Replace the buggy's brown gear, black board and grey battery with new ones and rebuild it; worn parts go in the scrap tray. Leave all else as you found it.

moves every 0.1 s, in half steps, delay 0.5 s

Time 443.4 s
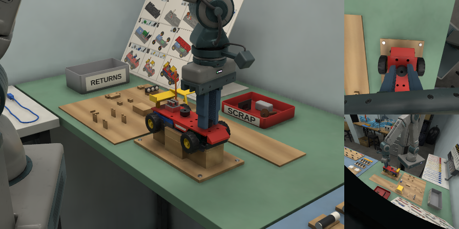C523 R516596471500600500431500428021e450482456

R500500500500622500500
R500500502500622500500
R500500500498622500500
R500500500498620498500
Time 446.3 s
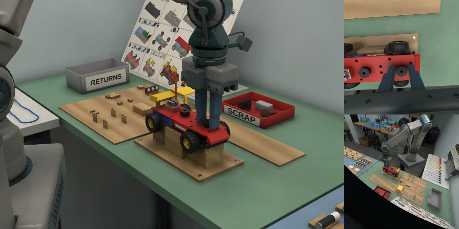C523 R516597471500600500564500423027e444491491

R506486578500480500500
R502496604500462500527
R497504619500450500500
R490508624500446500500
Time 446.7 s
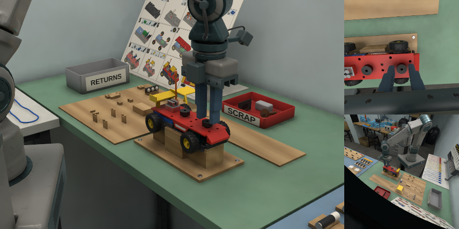C523 R516593471500600500564500423027e443490490

R484512624500446500500
R480514622500446500500
R473516620500446502500
R469516618502446502500
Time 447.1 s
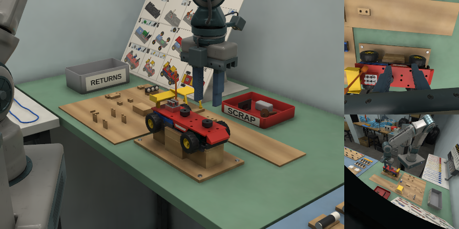C523 R517590489500600500577500437052e439490494

R462518618502446500500
R458520617502446500500
R453522611500446500500
R449524610500446500500
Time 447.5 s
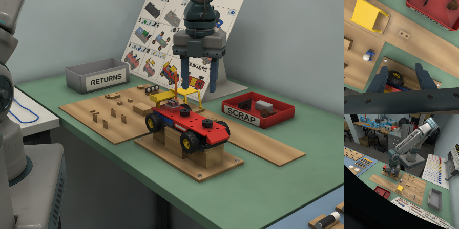C523 R513593516500600499596499472054e436494500

R444526607502446500500
R439528604502448500500
R437530594500452500500
R437532584500460500500
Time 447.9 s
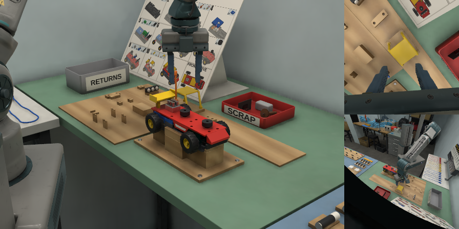C523 R504597541500600500599500512054e433498507

R453532560502476500500
R468530535
R485520515500498502500
hold
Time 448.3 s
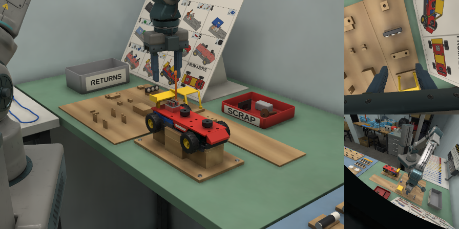C523 R494602560500600500589500545054e430504514

hold
hold
R502510498
R502520498500502500500
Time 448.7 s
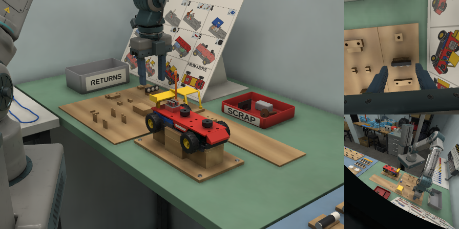C523 R482609574500600500579500562054e427509520

R502524500
R500522500
R500514500
R500506500500500500460
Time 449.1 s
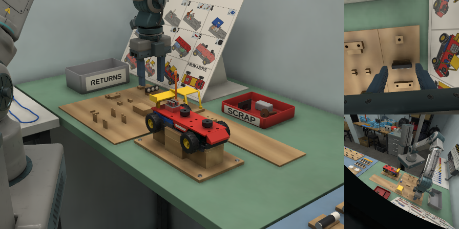C523 R482610575500600500578500562054e427510520

R500502500502500500460
R500500500502500500460
R500500500500500500490
R500500500500500500490
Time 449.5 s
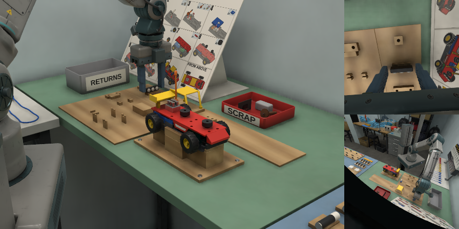C523 R482615574500600500579501561054e428512522

R500500500500500498490
R500496500
R500480500
R505464495
R520450478
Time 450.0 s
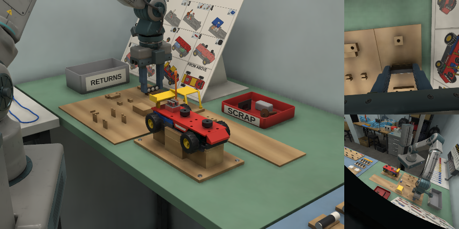C523 R483615574500600500579500561043e428512522

R536446456
R555448430
R563456410
R565464399
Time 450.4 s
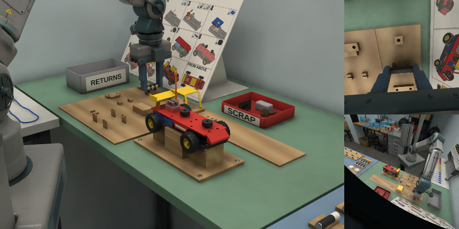C523 R482613574501600500579500561043e427511521

R562470394
R558474391498500502500
R555476387
R548478384
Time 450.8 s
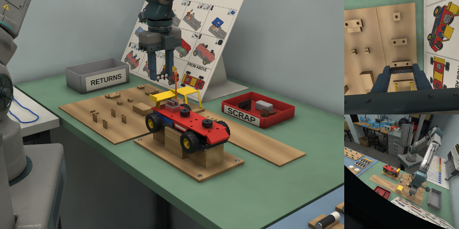C523 R492602563501600500579499561043e429504515

R544480383
R540482382
R535484379
R528486376
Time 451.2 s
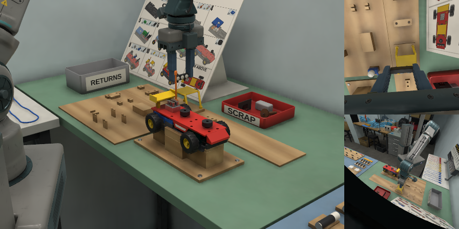C523 R505595540500600500579500561043e436497504

R522486375
R518490376
R512492377
R507498380
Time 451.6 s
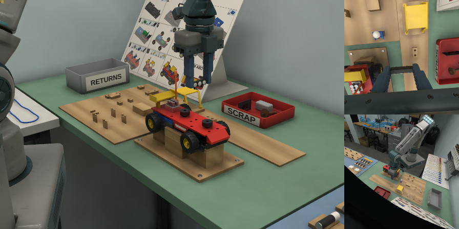C523 R513592518500600500579500561043e440491494

R501504392500500500500
R496512419
R496516450
R498512478
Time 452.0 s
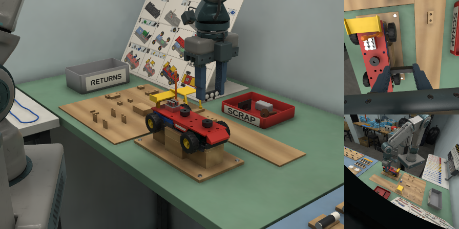C523 R519589489500600500579500561043e443486483

hold
hold
hold
R500508502
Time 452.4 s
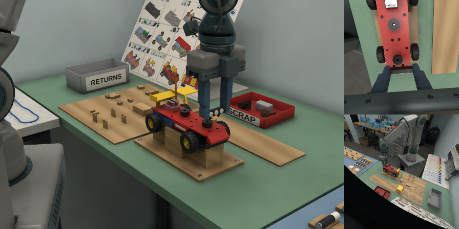C523 R519590468500600500579500561043e445484475

R498518502
R498522502
R498520500
R500514500
R500510500
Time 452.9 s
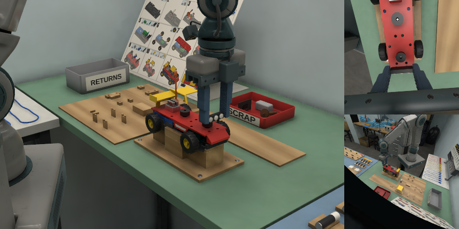C523 R519591467500600500579500561043e446484474

R500508500
R498508500
R498508500
hold
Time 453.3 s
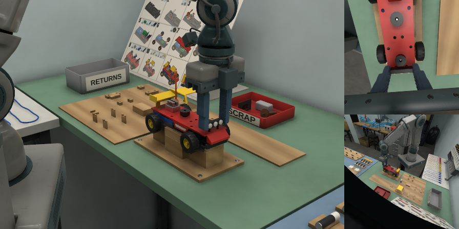C523 R519595467500600500579500561043e448485475

R500504500
R500500500
hold
hold
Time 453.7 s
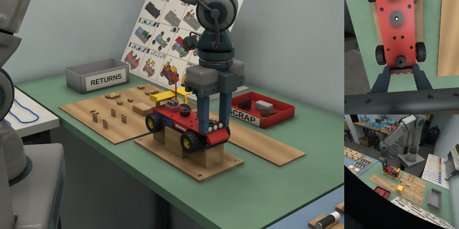C523 R519597467500600500579500561043e449486476

R500500500502500500511
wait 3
R500490502
R500476502
R506468517
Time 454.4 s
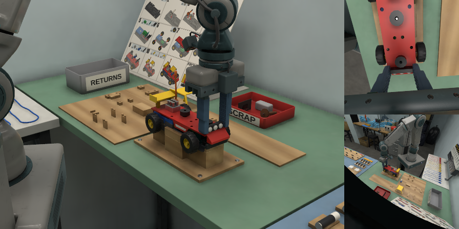C523 R519597467500600500579500561045e449486476

R519472543
R528478576498500500486
R527484605
R513486624
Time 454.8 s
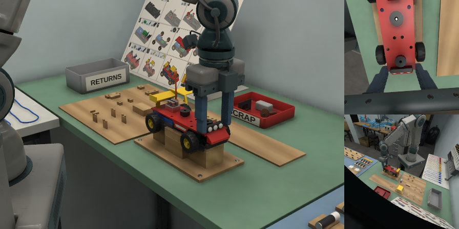C523 R519595467500600500579500561054e448486475

R493490630
R466494623
R441502614
R418514598
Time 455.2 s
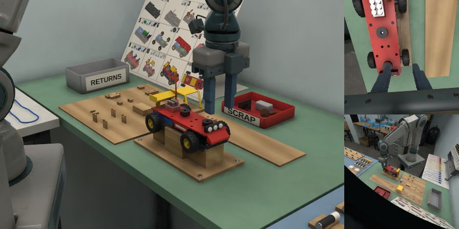C523 R523590479500600500579500561040e447486478

R402528579
R400544559500498500500
R408562539
R433568522
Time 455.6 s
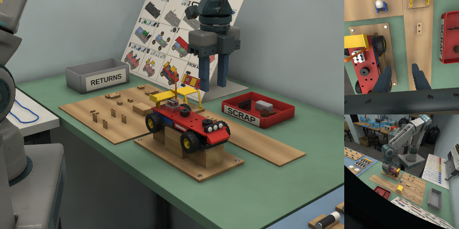C523 R519588505500600500579500561040e444489488

R463558509
R486538503
R496518499
hold
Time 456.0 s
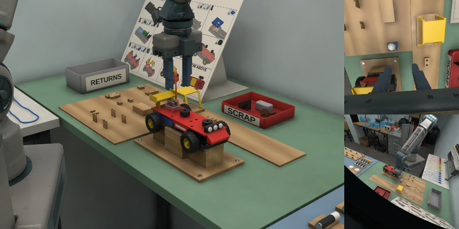C523 R499595521500600499579500562040e433487492

hold
hold
R500516500
R500534500
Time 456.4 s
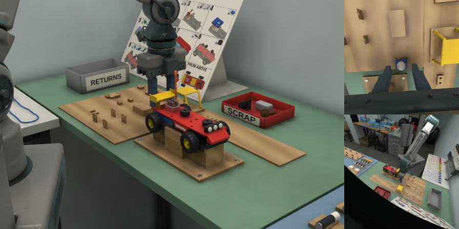C523 R492606523500600499579500562040e431489496

R500540500
R500534500
R500520498
R500508500502500500460
R500502500
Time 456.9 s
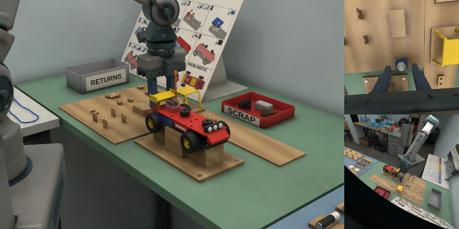C523 R491607523500600500579500562040e432490496

hold
hold
hold
R500498500
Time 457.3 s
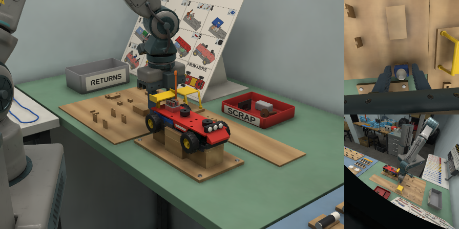C523 R491614523500600500579500562040e435493500

R500496500
R500480500
R504458499
R520432496
R539416492
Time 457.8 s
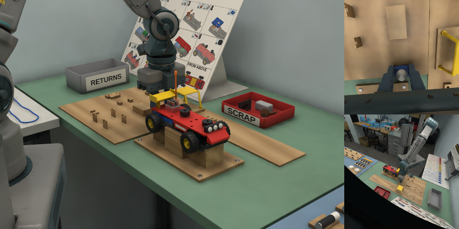C523 R491615523500600500579500562027e435493499

R569414480
R591424463
R596444440
R585462418
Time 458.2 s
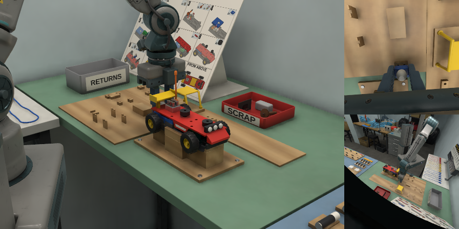C523 R492610523500600501579500562027e433491497

R554478393500502500500
R519490380
R482500381
R460508394
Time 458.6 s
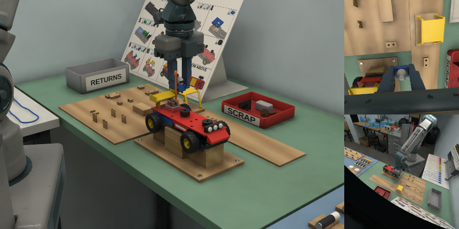C523 R502595520500600501579500562027e435488491

R460514422
R470514453
R484510479
hold
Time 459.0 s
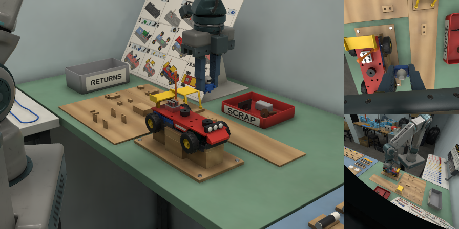C523 R517587501500600501579500561027e441486484

hold
hold
hold
R500510502
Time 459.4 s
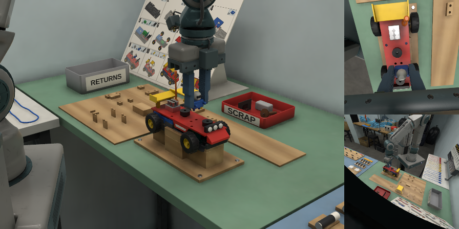C523 R510589481500600501579499561027e438481475

R500520502
R500526502
R500524500
R500518500
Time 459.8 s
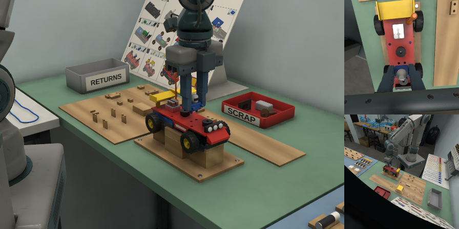C523 R509590479500600500579500561027e437481474

R500510500
R500508500
R500512500
hold
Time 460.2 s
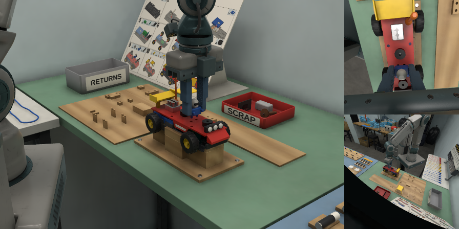C523 R509594479500600500579500561027e439482476

hold
R500506500
R500502500
hold
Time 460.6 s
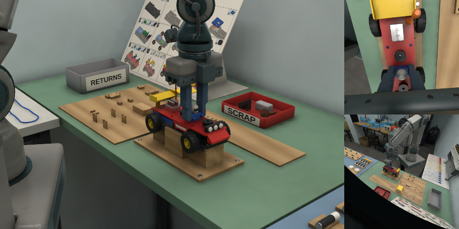C523 R509596479500600500579500561027e440483477

hold
R500500500498500498513
hold
hold
R500500500500500500500
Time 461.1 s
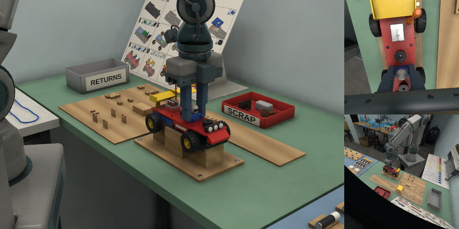C523 R509596479500600501579500561027e440483477

R500492500
R500474500
R490458512
R474450534
R461456561500500500522
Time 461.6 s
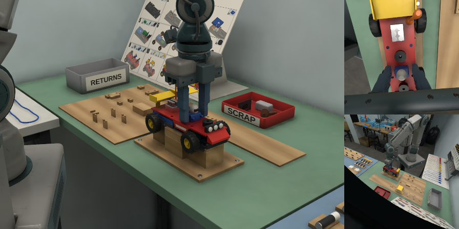C523 R509596479500600500579500561040e440483477

R455470589
R457486609
R464498617
R479508620
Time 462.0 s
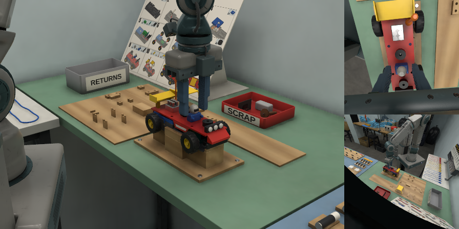C523 R509591480500600500579500561040e437481475

R496516621500498500500
R512524620
R526530617
R535540605
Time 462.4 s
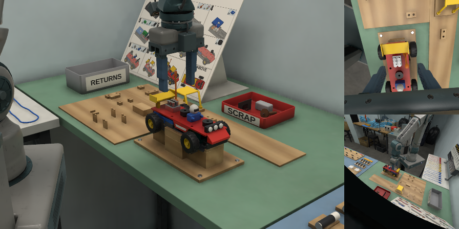C523 R500584498501600500579499561062e429479474

R542552587
R535554562
R523548534
R513532512
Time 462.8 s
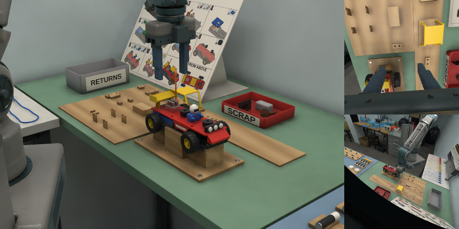C523 R498587523501600500579500562062e430485489

hold
R502502500
hold
R500500500
